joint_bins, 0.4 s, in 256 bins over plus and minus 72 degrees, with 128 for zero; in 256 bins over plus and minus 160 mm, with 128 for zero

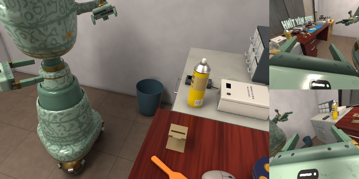R joints 3 103 -76 113 -115 -83 33, 246 -364 991, 61 79 -8, 79 -61 -11, 110. L joints -32 19 11 141 114 -63 110, 289 138 1031, 50 -86 -7, -83 -46 -31, 110. Torso joints 371. Camera 797 -871 1390, -26 76 -59, 95 32 0

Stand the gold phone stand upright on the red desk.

134 128 141 139 141 173 113 255 156 121 109 110 108 127 128 255 128
